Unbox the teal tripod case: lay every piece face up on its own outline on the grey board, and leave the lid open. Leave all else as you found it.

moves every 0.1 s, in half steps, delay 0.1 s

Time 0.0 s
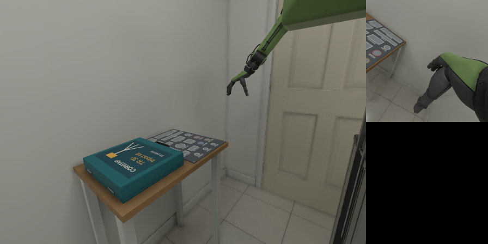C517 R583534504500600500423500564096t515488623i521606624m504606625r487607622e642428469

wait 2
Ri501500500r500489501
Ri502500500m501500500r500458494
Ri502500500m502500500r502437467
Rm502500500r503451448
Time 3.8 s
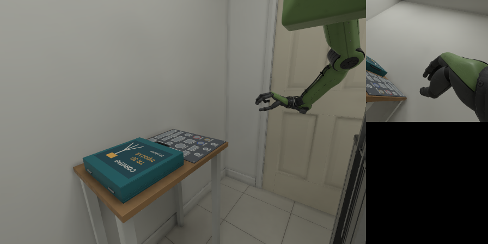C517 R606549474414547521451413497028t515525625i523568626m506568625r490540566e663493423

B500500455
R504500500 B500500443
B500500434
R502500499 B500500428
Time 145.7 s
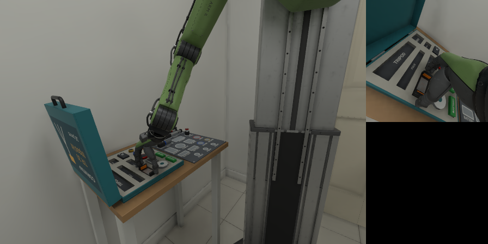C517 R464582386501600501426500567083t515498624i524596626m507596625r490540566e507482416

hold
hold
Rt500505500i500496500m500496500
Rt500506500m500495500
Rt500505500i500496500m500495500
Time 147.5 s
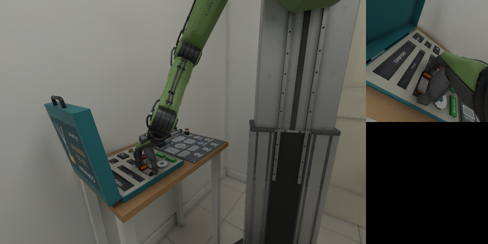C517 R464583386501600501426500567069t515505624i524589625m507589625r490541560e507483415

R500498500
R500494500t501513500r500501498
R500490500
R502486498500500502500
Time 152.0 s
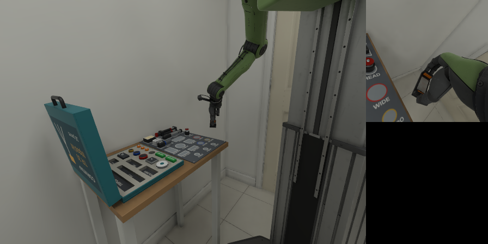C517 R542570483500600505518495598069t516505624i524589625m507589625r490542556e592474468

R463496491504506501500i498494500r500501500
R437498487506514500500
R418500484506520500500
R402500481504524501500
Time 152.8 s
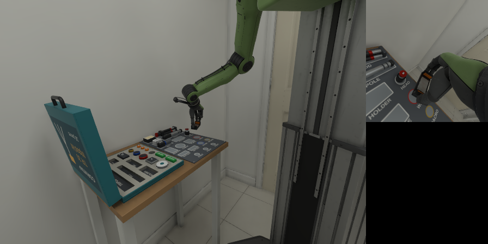C517 R514570478501600509542491590069t516505624i523589625m506589625r490543556e569492455

R397508481493530502500
R417528486492528501500
R443544493492524501500
R474550496492516503500
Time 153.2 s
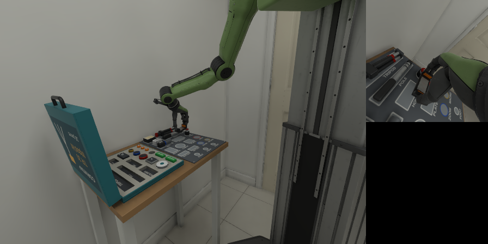C517 R493572474503600504560495579069t516505624i523589625m506589625r490543556e544497445

R494546498
R503532500497502503500
R502520501499500504500
R500512500
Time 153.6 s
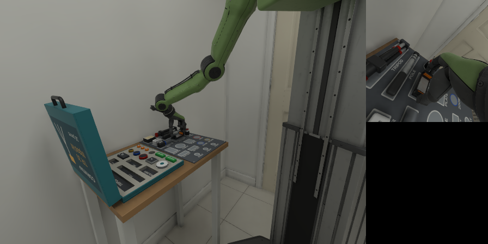C517 R490582474502600499566499575069t516505624i523589625m506589625r490543556e534497439

R500508500500500500500t499510500i500495500m500495499
Rt500503500i500498500m500498500
Rt500499500i500501500m500501500
R501500498500500500500t500498500i500502500m500502500
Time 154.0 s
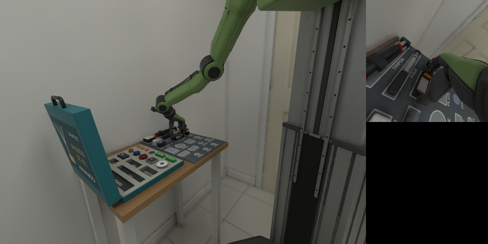C517 R489584474501600499566501575070t515504624i523589625m506589625r490543556e533497439

Rt500497500i500504500m500503500
Rt500496500i500504500m500504500
Rt500496500i500504500m500504500r500498504
Rr500499505
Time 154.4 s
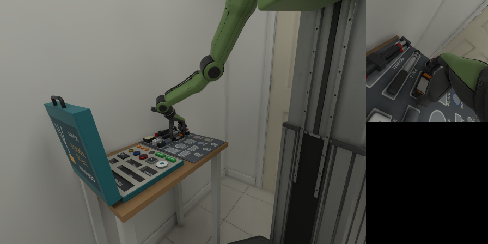C517 R490584474501600499566501575077t515501624i523593625m506593625r490543556e533497439

Ri501501500r500499505
Rr500499505
Rr500499505
Rr500499504
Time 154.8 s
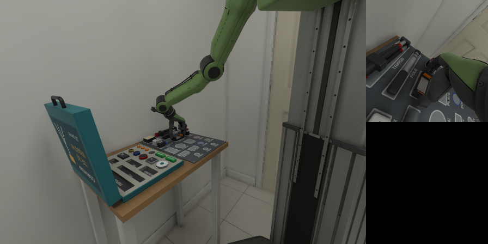C517 R490584474501600499566501575082t515498624i524595625m506595625r490541562e533497439

hold
hold
R500480500503500497500
R500462500504500495500
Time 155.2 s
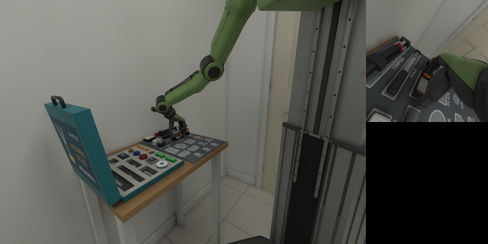C517 R490583473501600499566500575082t515498624i524595625m506595625r490540566e533497439

R500454500505500494500
R500458500504500495500
R498474499503500497500
hold
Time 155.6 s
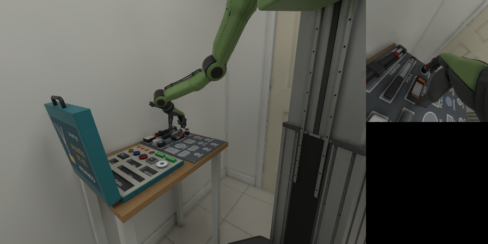C517 R490574474504600502566495575082t515498624i524595625m506595625r490540566e537497441

hold
R500500500
hold
Rt500499500i499502500m500494499
Rt500496500i496505500m499474492
Rt499493499i493508499m499454471
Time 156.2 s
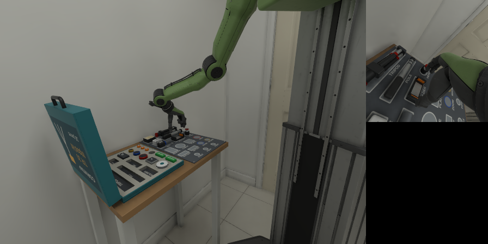C517 R490574474505600502566495575082t515498624i524596625m506594625r490540566e537497442

Rt500492499i493507499m500459455
Rt500494499m501478461
hold
Ri499500500
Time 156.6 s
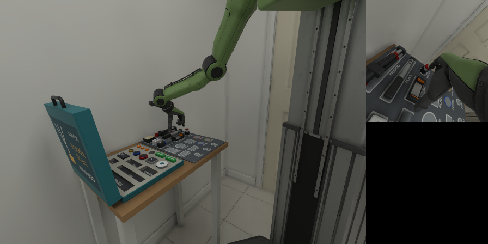C517 R490574474505600502566495575071t515489623i516605624m506544581r490540566e537497442

Rm500500498
R503500500t500509501i500497501
R521504500503496500500t500516501i500489502
R544508501503492500500t500515498i500489501
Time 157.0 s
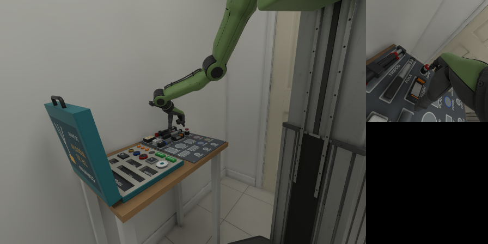C517 R490574474505600502566495575065t515493624i515603625m506544575r490540566e537497442

R571512504506488500500t500512493i500488497
R587512504504484501500t501512485i500489491
R585512503503484500500t501510486i501486483
R567512503502488501500t501511490i501489486
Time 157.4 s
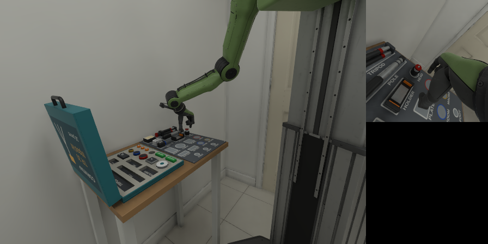C517 R505577474504600506558493581036t516513613i515584619m506544575r490540566e552498446

R537508500t501510496i501490492
Ri501491498
Rt500503499i501495499
Ri501496500
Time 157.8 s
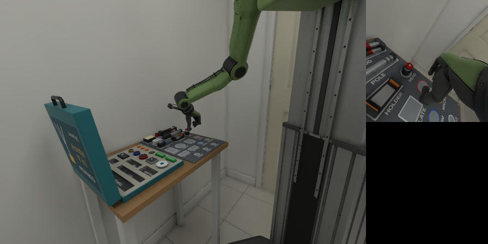C517 R512578475503600507555493583019t517523607i517571608m506544574r490540566e562497448

hold
Rt500502500i500498500
Rt500500499 B503500503
R500500500t500503499i500496498m501500498r500500498 B515500514
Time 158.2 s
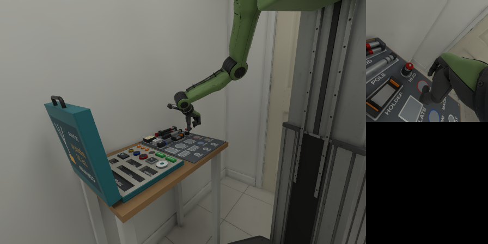C517 R512578475503600507556493583016t517525606i517568608m506544574r490540566e562497448

Rt500499500i500499500m501500500r500499500 B531501529
R491500498t500502500i500498499m500500499r500500499 B544502541
Rt501501501i500502501m500500501r500500501 B547502544
B541501538
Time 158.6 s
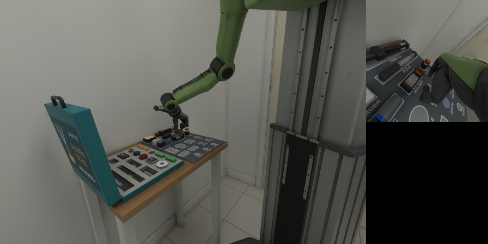C517 R489578464503600507548493588014t517526606i517566607m506544573r490540565e545497443

Ri500501501m500500501 B528501525
B511500513
B501500514
B498500530
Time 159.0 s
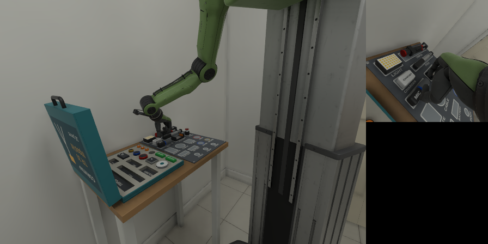C517 R473578455503600507542492590014t518527607i517567608m506544574r490540566e526497437

B499500548
B500500559
R494500495 B500500560
B500500552
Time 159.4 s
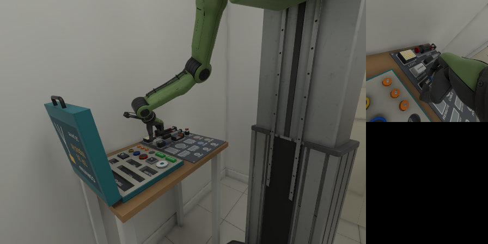C517 R461578442501600507529493595014t518527607i517567608m506544574r490540566e518497432

B500500536
B500500516
R502502504
hold
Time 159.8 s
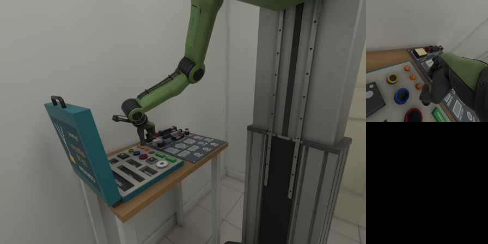C517 R455578432501600508520492598014t518527607i517567608m506544574r490540566e510497426

hold
hold
hold
hold
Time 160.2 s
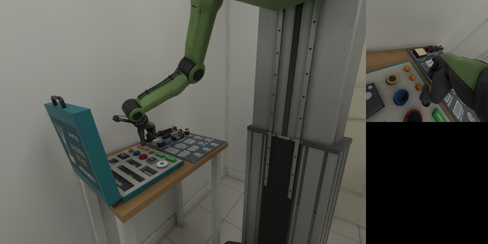C517 R455578433501600508520492598014t518527607i517567608m506544574r490540566e511497426

R496516497497500499500
R494532496495500498500
R496538497495502498500
R499536498496502500500
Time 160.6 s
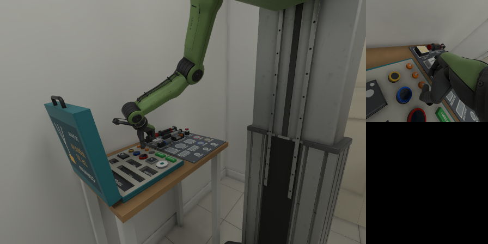C517 R454582432502600505520495598014t518527607i517567608m506544574r490540566e510498424

R499528498496500500500
R500518500
R500510500498500501500
R500508500
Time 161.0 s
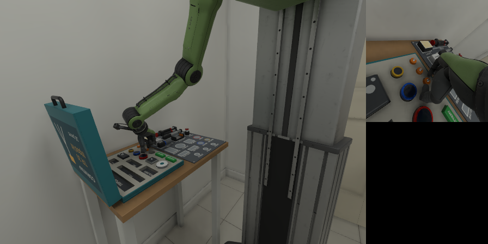C517 R454588432502600503521497598014t518527607i517567608m506544574r490540566e508499421

hold
hold
Rt500499500
Rt500505500i500495500
hold
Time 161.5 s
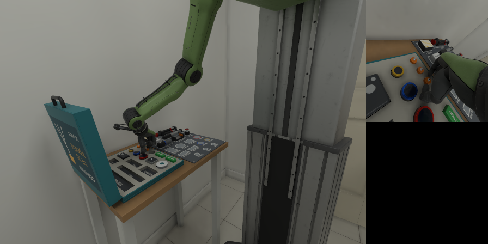C517 R454588432501600502521498598014t517527606i517567608m506544574r490540566e507499421

Rt500504500
Ri500499500
Rt500501500
Rt500502500
Rt500503500
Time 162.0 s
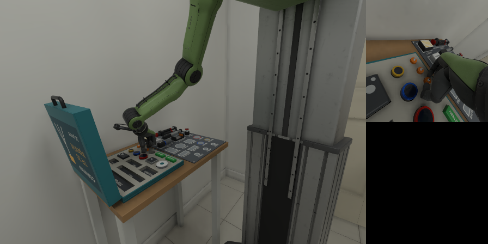C517 R454588432501600502521498598008t517531606i518565608m506544574r490540566e507499421

Rt500503500
Rt500500499i500498499
Rt501503498i501494498m500500497r500500498
Rt501507496i502491496r500500497
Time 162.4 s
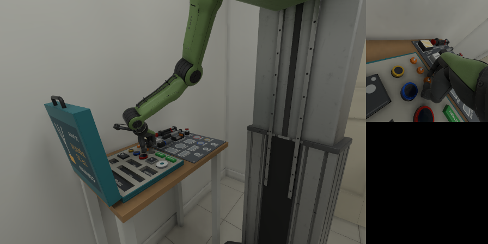C517 R454588432501600502521498598006t517533606i518565608m506544574r490540566e507499421

Rm500500497r500500497
Rt501508497i501493497m500500497r500500497
Rm500500497r500500497
Ri501492497m500500497r500500497
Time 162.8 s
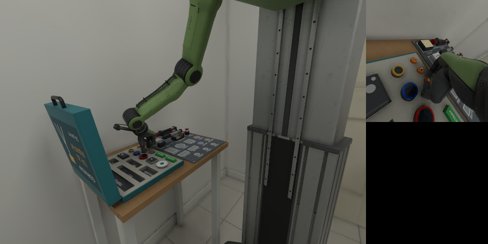C517 R454588432501600502521498598004t518533605i518562607m506544570r490540562e507499421

Rm500500497r500500497
hold
Rm500500497r500501497
hold
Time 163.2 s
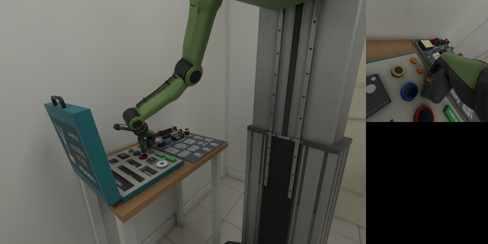C517 R454588432502600502521498598004t518534606i518562607m506544567r490540559e507499421

hold
R500498500m500501498r500501499
R500494500
R500488500
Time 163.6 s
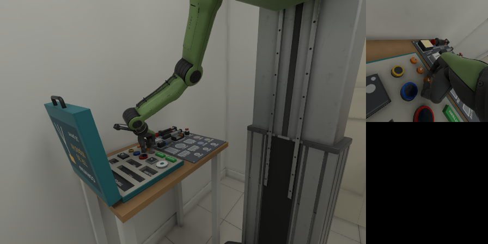C517 R454588432502600502521497598004t518534606i518562607m506544564r490542556e508499421

R500480500503500501500
R502468499504500500500
R516464496506502499500
R545468491505506502500
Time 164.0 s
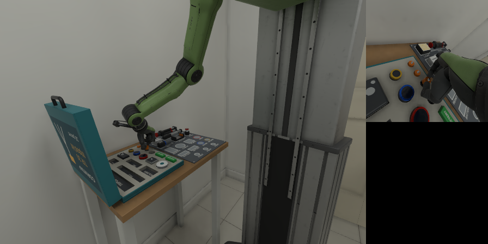C517 R454583432501600505521495598004t518534606i518562607m506545563r490542556e509499423

R576478486505510502500t500509496i501492497r500501500
R597488483503514501500
R603496482500516500500
R605500481500516500500
